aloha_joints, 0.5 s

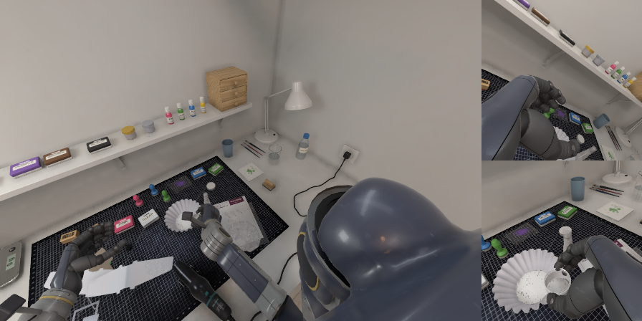R joints 34 -13 -45 102 -38 -46 93, 486 -139 121, 56 37 -74, 55 -84 0, 33, tips 15 21 124, 24 69 125, 7 70 125, -10 41 57, -22 41 51. L joints -77 33 112 112 49 -82 0, 472 81 294, 25 -94 -23, -97 -25 -2, 58, tips 15 -10 124, 21 -83 126, 4 -83 125, -12 -84 122, -27 -86 109. Torso joints 659. Camera 97 -51 765, 58 -45 -68, -61 -79 0
[-1.346, 0.568, 1.957, 1.953, 0.852, -1.426, -0.006, 0.60, 0.015, -0.010, 0.124, 0.021, -0.083, 0.126, 0.004, -0.083, 0.125, -0.012, -0.084, 0.122, -0.027, -0.086, 0.109, 0.592, -0.228, -0.793, 1.788, -0.657, -0.807, 1.615, 0.35, 0.015, 0.021, 0.124, 0.024, 0.069, 0.125, 0.007, 0.070, 0.125, -0.010, 0.041, 0.057, -0.022, 0.041, 0.051, 0.659]

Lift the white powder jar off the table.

[-0.911, 0.434, 1.661, 1.335, 1.136, -1.508, -0.265, 0.61, 0.015, -0.010, 0.124, 0.021, -0.083, 0.126, 0.004, -0.083, 0.125, -0.012, -0.084, 0.122, -0.027, -0.086, 0.109, 0.334, 0.229, -1.154, 1.736, -0.632, -1.413, 2.103, 0.19, 0.016, 0.036, 0.122, 0.023, 0.062, 0.123, 0.006, 0.062, 0.122, -0.010, 0.042, 0.056, -0.022, 0.042, 0.051, 0.659]
